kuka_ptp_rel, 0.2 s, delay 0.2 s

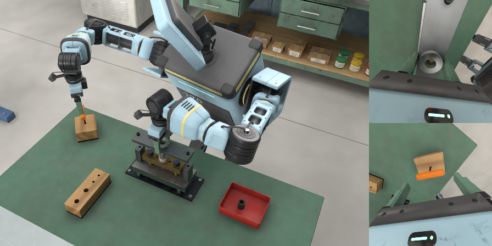R joints 150 79 -111 115 100 -98 74, 411 -424 181, -1 -1 -100, -62 -78 1, 110. L joints 130 18 -86 109 -77 93 12, 401 16 191, -1 0 -100, -99 -17 1, 58. Torso joints 395. Base. Camera 1128 655 1212, -58 -43 -69, -60 80 0

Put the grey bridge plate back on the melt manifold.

R: PTP_REL {A1 -3.72, A2 0.55, A3 -1.17, A4 0.92, A5 -2.86, A6 4.03, A7 -0.07}
L: PTP_REL {A1 -1.28, A2 0.20, A3 -1.02, A4 0.81, A5 -1.62, A6 -1.02, A7 0.35}
L: GRIP(48.0)
